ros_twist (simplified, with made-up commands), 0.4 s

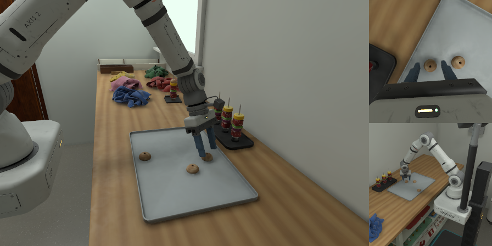R 619 -33 41, 19 -32 -93, -85 -53 1, 55. Base. Camera 334 -575 412, 31 85 -42, 94 -33 4

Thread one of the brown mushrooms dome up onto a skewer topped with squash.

twist: {linear: {x: 0.003, y: 0.000, z: -0.042}, angular: {x: 0.00, y: 0.00, z: 0.00}}
gripper: {position: 0.055}
cmd_vel: {linear: {x: 0.000, y: 0.000}, angular: {z: 0.000}}
